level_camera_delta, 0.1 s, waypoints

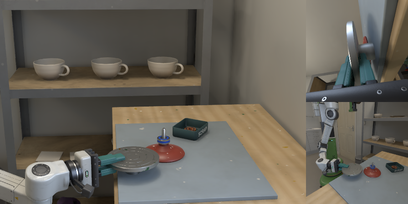R -90 553 1186, 86 0 51, 0 100 0, 16. Camera 605, 0 30 95, 100 -1 0

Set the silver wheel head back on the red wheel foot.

R502455503499500499484
